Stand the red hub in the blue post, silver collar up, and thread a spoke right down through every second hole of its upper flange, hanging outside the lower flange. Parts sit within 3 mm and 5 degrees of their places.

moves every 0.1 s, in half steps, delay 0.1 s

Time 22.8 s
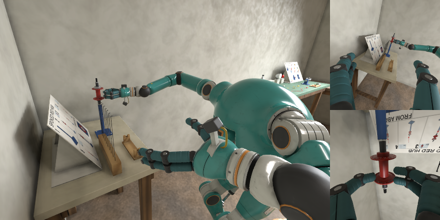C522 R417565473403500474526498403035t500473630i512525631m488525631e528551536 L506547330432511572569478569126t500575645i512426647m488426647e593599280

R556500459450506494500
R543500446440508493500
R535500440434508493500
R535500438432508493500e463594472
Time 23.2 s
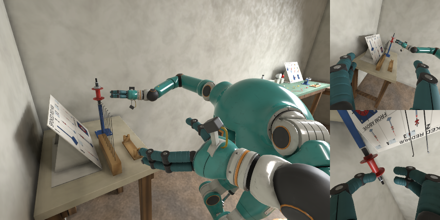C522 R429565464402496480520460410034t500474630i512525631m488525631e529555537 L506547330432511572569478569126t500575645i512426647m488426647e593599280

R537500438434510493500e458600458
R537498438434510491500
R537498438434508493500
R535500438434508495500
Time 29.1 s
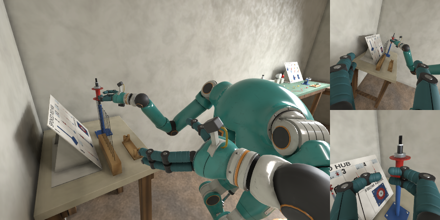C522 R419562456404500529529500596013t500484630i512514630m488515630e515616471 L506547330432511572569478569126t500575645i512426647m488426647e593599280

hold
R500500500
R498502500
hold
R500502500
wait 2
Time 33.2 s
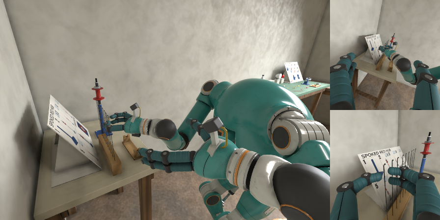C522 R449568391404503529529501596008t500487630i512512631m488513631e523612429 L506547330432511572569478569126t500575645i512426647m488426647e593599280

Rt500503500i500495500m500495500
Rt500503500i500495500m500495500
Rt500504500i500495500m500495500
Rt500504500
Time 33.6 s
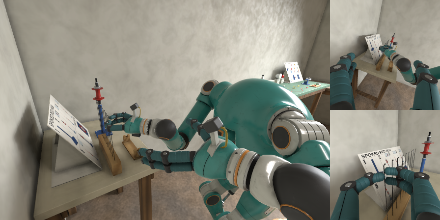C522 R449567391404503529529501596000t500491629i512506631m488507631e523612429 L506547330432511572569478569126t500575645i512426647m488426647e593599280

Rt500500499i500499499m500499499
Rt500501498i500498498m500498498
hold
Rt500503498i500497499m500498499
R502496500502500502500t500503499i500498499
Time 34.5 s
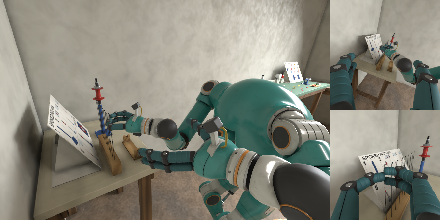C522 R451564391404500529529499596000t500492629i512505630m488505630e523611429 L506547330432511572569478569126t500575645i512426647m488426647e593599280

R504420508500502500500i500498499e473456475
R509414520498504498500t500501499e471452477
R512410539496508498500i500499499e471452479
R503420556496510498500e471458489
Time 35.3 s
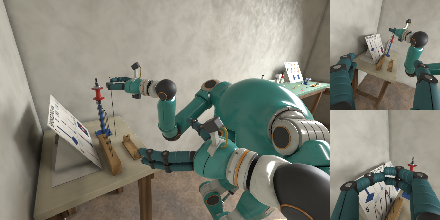C522 R449532407407501537537501593000t500492629i512505630m488505630e511594424 L506547330432511572569478569126t500575645i512426647m488426647e593599280

R462448582496508500500e463464524
R462448582498508500500e463462528
R462448582498510498500
R462446584496510498500
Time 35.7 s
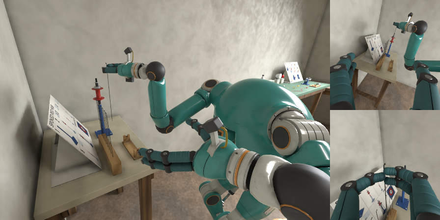C522 R440521425410503543543502590000t500492629i512505630m488505631e502586429 L506547330432511572569478569126t500575645i512426647m488426647e593599280

R460448582496508500500
R460448582498508500500
R462448582498508498500e470448537
R462448582496508498500e472448539
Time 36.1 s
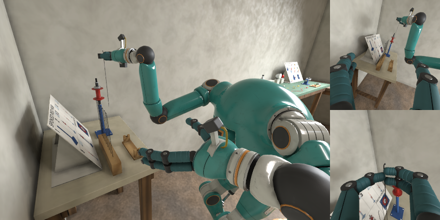C522 R431510443413505549549504587000t500492629i512505630m488505631e495576435 L506547330432511572569478569126t500575645i512426647m488426647e593599280

R462448582496508500500e474444539
R460452578496508500500
R461456572498508500500
R461468558498506500500
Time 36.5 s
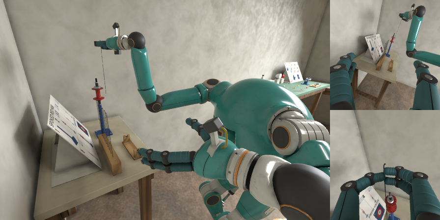C522 R423498461417508554555506583000t500492629i512505630m488505631e490564443 L506547330432511572569478569126t500575645i512426647m488426647e593599280

R460480544498506500500
R458490534
R455498526500504500500
R457502520498504500500
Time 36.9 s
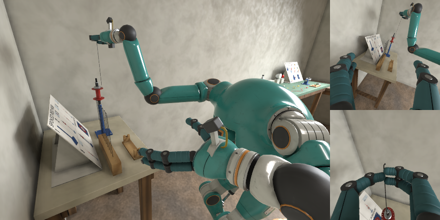C522 R414493472419509558559506581000t500492629i512505630m488505631e488556448 L506547330432511572569478569126t500575645i512426647m488426647e593599280

R465502512
R480500507500500500500
hold
hold
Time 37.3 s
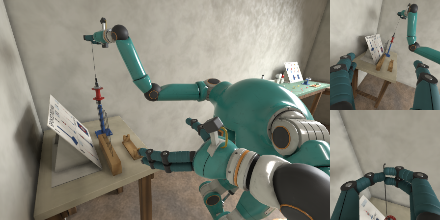C522 R406494475420510560560507579000t500492629i512505630m488505631e487553449 L506547330432511572569478569126t500575645i512426647m488426647e593599280

R500500500
hold
R500502498
R502500496496500498500
R502500494
R502500496498500498500
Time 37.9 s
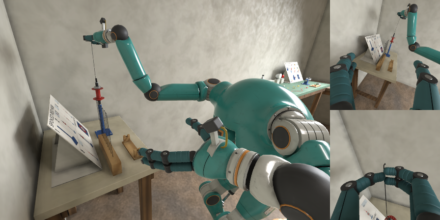C522 R406494475420511559560507580000t500492629i512505630m488505631e487552449 L506547330432511572569478569126t500575645i512426647m488426647e593599280

hold
hold
hold
R500502500
R500508500
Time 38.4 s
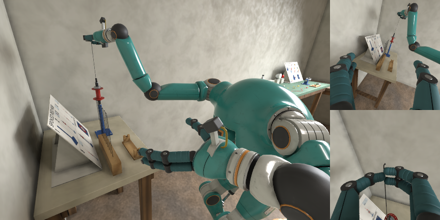C522 R407494474420512559560507579000t500492629i512505630m488505631e488552448 L506547330432511572569478569126t500575645i512426647m488426647e593599280

R500512498
R498512498
R500510498
R500510500
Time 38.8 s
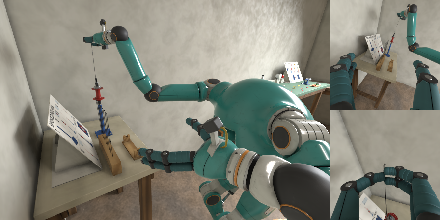C522 R407496474420512559560507579000t500492629i512505630m488505631e488554448 L506547330432511572569478569126t500575645i512426647m488426647e593599280

R500512500
R500510498
R500506498
hold
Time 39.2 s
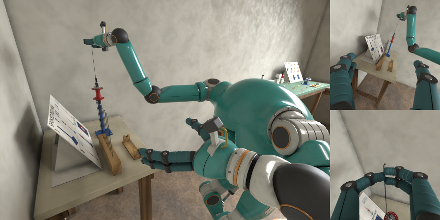C522 R407498474420512559560507580000t500492629i512505630m488505631e488556448 L506547330432511572569478569126t500575645i512426647m488426647e593599280

hold
hold
R500510498500502500500
R500522498500504500500
R500538496500506498500
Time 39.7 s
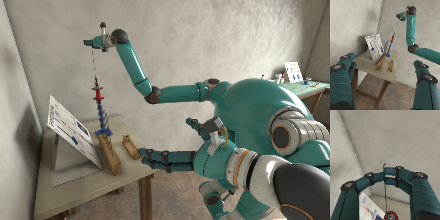C522 R407500473421512560561507579000t500492629i512505630m488505631e488557448 L506547330432511572569478569126t500575645i512426647m488426647e593599280

R500550494500506498500
R500558492500508498500
R500560492500510498500
R502566490500510498500e508546504
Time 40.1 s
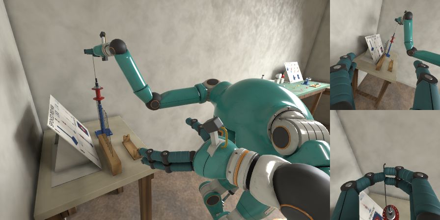C522 R407511472424513564565506576000t500492629i512505630m488505631e489565448 L506547330432511572569478569126t500575645i512426647m488426647e593599280

R502574490500510500500
R503580488502512500500
R503586484502512498500
R503582486502512498500
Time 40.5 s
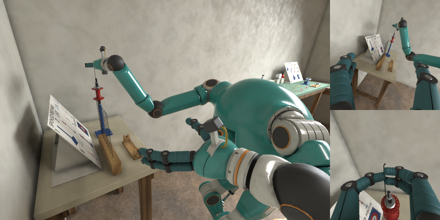C522 R408528470430513570571505570000t500492629i512505630m488505631e491576448 L506547330432511572569478569126t500575645i512426647m488426647e593599280

R503576488502512498500
R502570490502512500500
R502562492502510500500
R500548494502506498500
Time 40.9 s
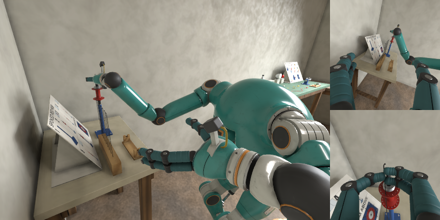C522 R409544468436512576577504564000t500492629i512505630m488505631e495586447 L506547330432511572569478569126t500575645i512426647m488426647e593599280

R500530496502504500500
R500514498
hold
hold
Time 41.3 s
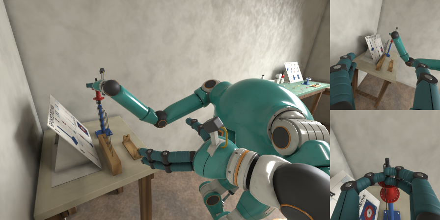C522 R409549467438511578578503562000t500492629i512505630m488505631e497589447 L506547330432511572569478569126t500575645i512426647m488426647e593599280

Ri500499500
R500498500t500500501i500499500m500499500
R500496500t500498500i500502500m500502500
R500496498t500497500i500503500m500503500
R506498490t500495500i500506500m500507500
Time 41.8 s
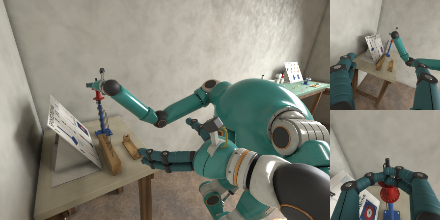C522 R409549467438511578578503562000t500492630i512505630m488505631e497589446 L506547330432511572569478569126t500575645i512426647m488426647e593599280

R517502481500498500500t500494500i500508500m500508500
R530504463500494500500
R543506448502490500500m500504500
R555508433504488500500e529538481
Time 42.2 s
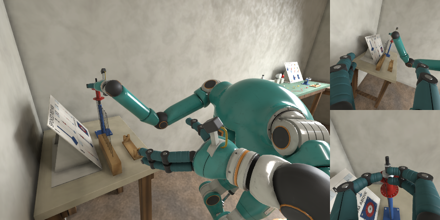C522 R412549463436511576577503564010t500485630i512513630m488513631e499591444 L506547330432511572569478569126t500575645i512426647m488426647e593599280

R564510423504484502500i500501500e535542480
R568512419502482502500e539542474
R570510419502482502500e539538470
R568510419504484502500e539532470
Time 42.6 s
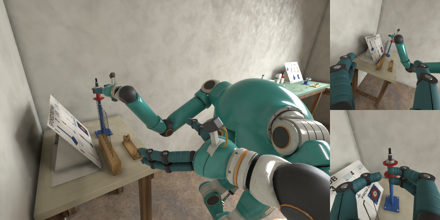C522 R426551447427509568569503573013t500484630i512514630m488515631e506600440 L506547330432511572569478569126t500575645i512426647m488426647e593599280

R568512419504482502500e539528470
R568510419502482500500e539524470
R568510419502482500500
R566512417504482502500
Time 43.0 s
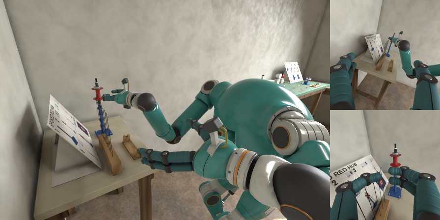C522 R441553429419507558558502582013t500484630i512515630m488515631e515607433 L506547330432511572569478569126t500575645i512426647m488426647e593599280

R562516417504482502500
R546526414504482502500e537518482
R524540415502480502500e530516491
R500550424502482502500e522516499
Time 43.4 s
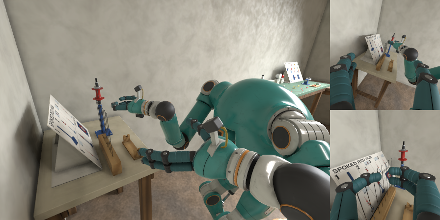C522 R454557411411504546546501589013t500484630i512515630m488515631e524611428 L506547330432511572569478569126t500575645i512426647m488426647e593599280

R483550437502484500500
R472538461502488500500
R465524484502492500500
R466512500
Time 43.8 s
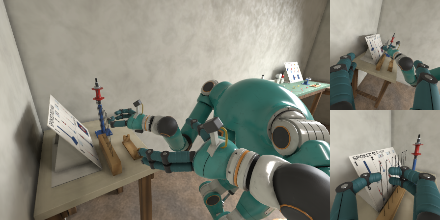C522 R451566397407503536536500593013t500484630i512515630m488515631e527614428 L506547330432511572569478569126t500575645i512426647m488426647e593599280

R472504507
R486500505
hold
hold
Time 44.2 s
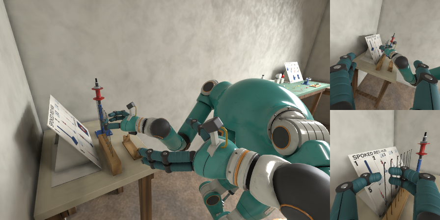C522 R445568397406503534534499594013t500484630i512515630m488515631e525613429 L506547330432511572569478569126t500575645i512426647m488426647e593599280

hold
Rt500505500i500495500m500495500
hold
Rt500505500i500495500m500495500
Rt500504500i500495500m500495500
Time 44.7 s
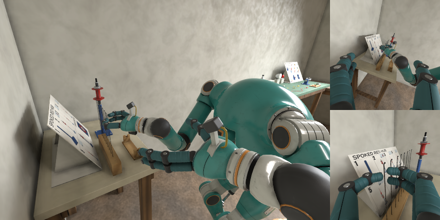C522 R445568397406503534534499594005t500489630i512511631m488511631e525613429 L506547330432511572569478569126t500575645i512426647m488426647e593599280

Rt500503500i500495500m500495500
Rt500504500i500495500m500495500
Rt500500499i500499500m500499500
Rt500502498i500499499m500498499
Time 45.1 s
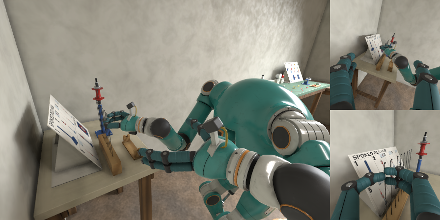C522 R446568397406503534534499594000t500492630i512506631m488506631e525613429 L506547330432511572569478569126t500575645i512426647m488426647e593599280

Rt500502498i500498498m500498498
Rt500504498i500497498m500497498
Rt500503499i500498499
R502494500500500502500m500498499
R506486498500500504500t500502499
R508468496500500504500
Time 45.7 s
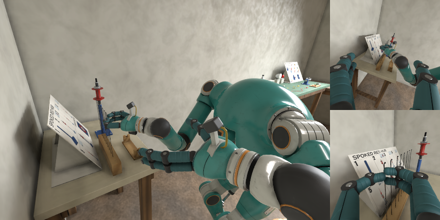C522 R446568397406502534534499594000t500493629i512506630m488505630e525613429 L506547330432511572569478569126t500575645i512426647m488426647e593599280

R504446496m500499499
R504428502e473464481
R506416508t500501499
R507412522
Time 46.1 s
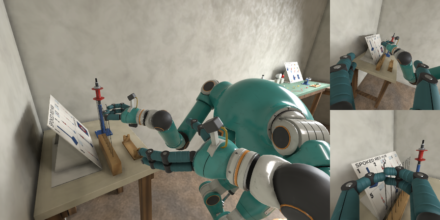C522 R447557397406501534534500594000t500493629i512505630m488505630e522609426 L506547330432511572569478569126t500575645i512426647m488426647e593599280

R510412539498500498500i500499499m500499500
R499418558498498498500
R479428571498498498500e459464512
R464440578498500496500e453464522
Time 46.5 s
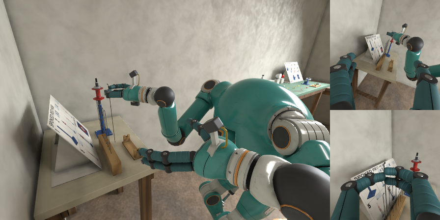C522 R448538405406502533533500594000t500492629i512505630m488505630e516600422 L506547330432511572569478569126t500575645i512426647m488426647e593599280

R458442580498500496500e455462522
R458444580498498498500e457460524
R458442580498498498500e457456528
R458442580496498498500e459452528
